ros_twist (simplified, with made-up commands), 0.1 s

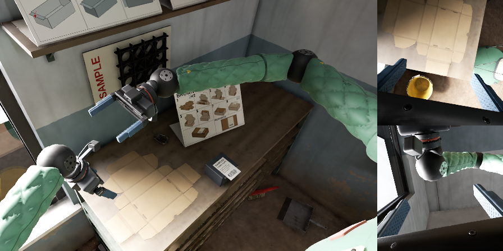R 686 213 562, -19 97 -18, -97 -21 -10, 110. L 692 268 318, 6 -42 -90, -99 -16 1, 110. Base. Camera 199 342 1026, 55 -46 -69, -59 -81 7

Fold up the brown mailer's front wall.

right_twist: {linear: {x: 0.109, y: 0.013, z: -0.037}, angular: {x: 0.35, y: 1.37, z: -0.87}}
right_gripper: {position: 0.110}
left_twist: {linear: {x: 0.000, y: 0.000, z: 0.000}, angular: {x: 0.00, y: 0.00, z: 0.00}}
left_gripper: {position: 0.110}
cmd_vel: {linear: {x: 0.000, y: 0.000}, angular: {z: 0.00}}
